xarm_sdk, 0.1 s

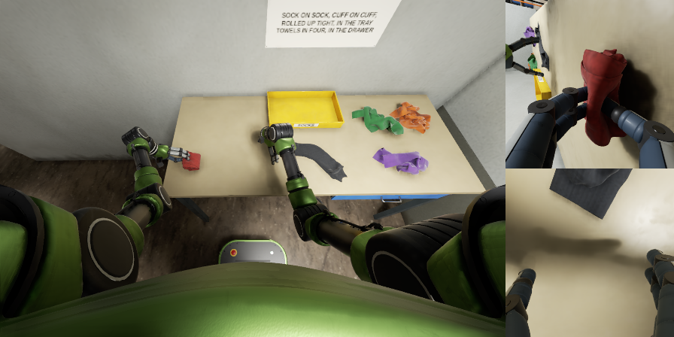R 604 -72 877, 0 0 -100, -86 -51 0, 126, tips 0 -75 145, 12 74 147, -12 74 147. L 567 335 872, 7 -85 -52, -4 52 -85, 6, tips 0 19 143, 12 -4 147, -12 -4 147. Base. Head 0 63. Camera 98 2 1674, 45 0 -89, 0 -100 0
right.set_servo_cartesian([603.9, -71.8, 877.3, -179.9, 0.0, -59.1])
right.set_gripper_position(850)
right.move_thumb(0.0, -74.9, 145.3)
right.move_index(11.5, 74.3, 146.6)
right.move_middle(-11.5, 74.1, 146.5)
left.set_servo_cartesian([567.1, 335.4, 871.9, -121.5, -0.1, -175.4])
left.set_gripper_position(39)
left.move_thumb(0.0, 18.8, 143.2)
left.move_index(11.5, -4.2, 146.7)
left.move_middle(-11.5, -4.1, 147.2)
base.move(0.0, 0.0, 0.0)
head.move(0.0, 63.0)

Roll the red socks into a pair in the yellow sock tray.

right.set_servo_cartesian([603.9, -71.9, 877.3, -179.9, 0.1, -59.1])
right.move_thumb(0.0, -75.1, 145.7)
right.move_index(11.5, 74.2, 146.6)
right.move_middle(-11.5, 74.2, 146.4)
left.set_servo_cartesian([567.1, 325.3, 869.8, -121.3, -0.1, -175.4])
left.set_gripper_position(3)
left.move_thumb(0.0, -1.3, 134.7)
left.move_index(11.5, 13.1, 137.1)
left.move_middle(-11.5, 14.4, 137.0)
base.move(-0.2, 0.1, 0.0)
head.move(0.1, 63.0)
